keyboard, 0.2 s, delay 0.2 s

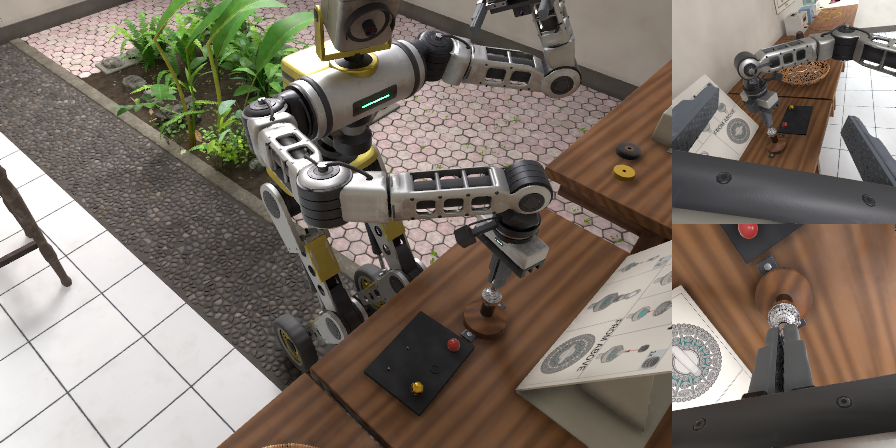R 259 705 557, 0 100 0, -49 0 87, 3. L 293 407 899, -39 19 -90, -80 41 43, 110. Base. Camera 835, -2 71 70, 100 2 0

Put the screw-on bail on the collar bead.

R> q22 z28
